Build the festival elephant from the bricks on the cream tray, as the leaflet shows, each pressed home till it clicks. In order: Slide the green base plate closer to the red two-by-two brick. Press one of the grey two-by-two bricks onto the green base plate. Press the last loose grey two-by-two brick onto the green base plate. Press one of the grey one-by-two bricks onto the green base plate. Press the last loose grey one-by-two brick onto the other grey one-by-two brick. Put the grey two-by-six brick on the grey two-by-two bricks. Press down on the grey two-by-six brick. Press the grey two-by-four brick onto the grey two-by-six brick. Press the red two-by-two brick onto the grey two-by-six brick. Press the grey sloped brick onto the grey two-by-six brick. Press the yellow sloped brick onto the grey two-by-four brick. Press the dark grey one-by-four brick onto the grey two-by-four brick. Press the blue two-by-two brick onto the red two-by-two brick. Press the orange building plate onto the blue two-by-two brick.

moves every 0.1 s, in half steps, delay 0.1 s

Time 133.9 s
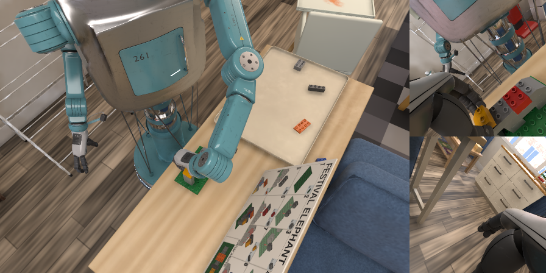C559 R379740374500600500482500402096t515488623i521606624m504606625e379647455 L482698340500600502581501442026t515474624i523433625m506434625e522636386

L502518501
L500520500502500501500
L502516501
L502516501
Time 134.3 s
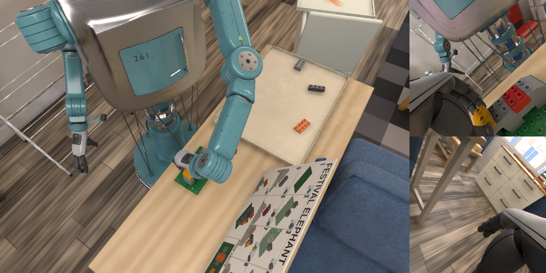C559 R379740375500600500482500402096t515488623i521606624m504606625e379647455 L482699340500600502581502442026t515474624i523434625m506434625e520635386

hold
Lt503472491
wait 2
L500508500t501485496i500507498m500507497
L500502500500500500500t499500500i500501500m500501500
L500500500t500501500i500499500m500499500
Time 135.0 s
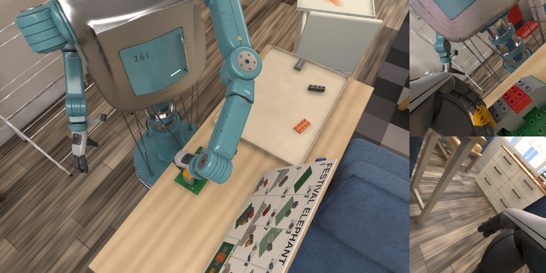C559 R379740374500600500482500402096t515488623i521606624m504606625e379647455 L482699340500600502581501442027t516475624i524433625m507434625e520635386

Lt500501500i499498500m500499500
L499494502t500501500i500498500m500498500
L499484502t500502500i500497500m500497500
L500474500t500507500i500493500m500492500
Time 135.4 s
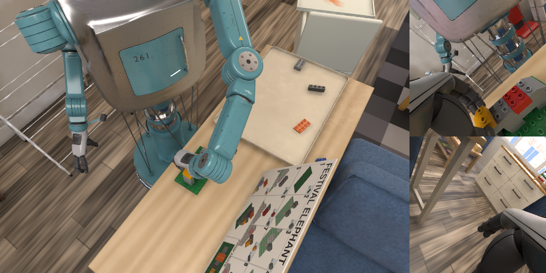C559 R379740374500600500482500402096t515488623i521606624m504606625e379647455 L482698340500600502581502442031t515477624i523431625m507431625e521635386

L500464500t500506500i500494500
L500450500t500504500e524468495
L502442501t500501500e527460493
L502462501e516474496
